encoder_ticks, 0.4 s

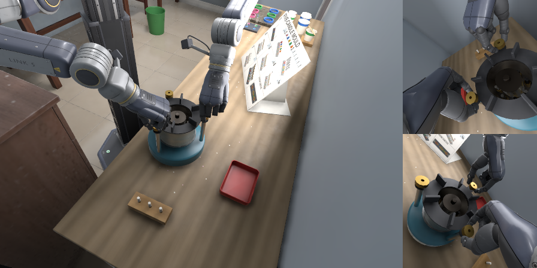R joints 44 95 -101 102 98 -42 -10, 460 -61 170, 0 0 -100, 43 90 0, 10, tips 16 30 124, 16 65 125, 7 45 63, -11 43 56, -22 41 50. L joints 44 101 -105 103 85 -38 19, 490 85 171, 0 1 -100, -71 71 1, 11, tips 15 -29 124, 15 -64 125, 6 -45 63, -10 -43 56, -22 -42 51. Torso joints 588. Base. Camera 847 -221 649, -48 41 -77, 55 83 10
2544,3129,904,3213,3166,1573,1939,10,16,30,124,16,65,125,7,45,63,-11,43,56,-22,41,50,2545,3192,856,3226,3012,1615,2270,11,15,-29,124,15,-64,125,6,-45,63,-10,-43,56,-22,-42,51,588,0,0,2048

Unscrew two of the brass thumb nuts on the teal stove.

2485,3019,1010,3042,3352,1311,1420,0,17,49,118,19,44,118,7,45,63,-11,43,55,-22,41,50,2471,3179,873,3296,2707,1380,2880,0,18,-49,117,18,-43,117,6,-45,63,-10,-44,55,-22,-42,51,588,0,0,2048
